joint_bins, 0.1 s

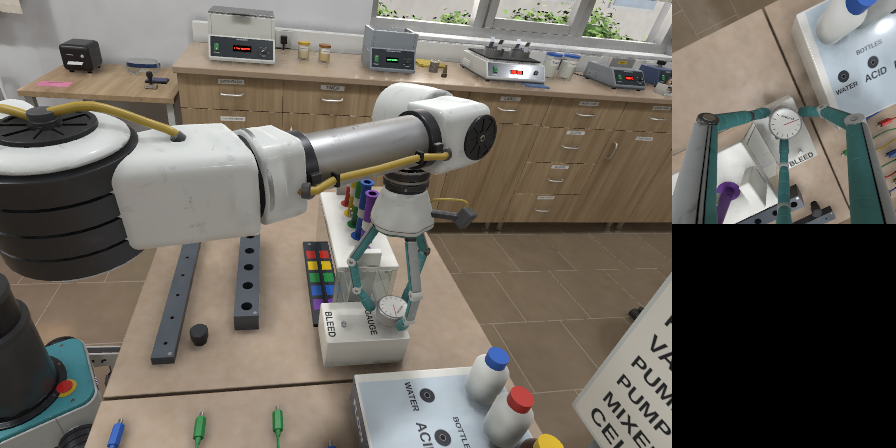R joints 96 69 -89 66 -99 92 -10, 573 -582 91, 0 -14 -99, -99 -12 2, 51, tips 0 -32 199, 28 16 199, -28 16 199. Torso joints 286. Base. Camera 213 -851 526, 54 64 -55, 80 -59 10

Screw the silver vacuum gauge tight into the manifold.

124 131 131 122 140 125 113 78 128 128 128 128 128 128 128 128 128 128 128 128 128
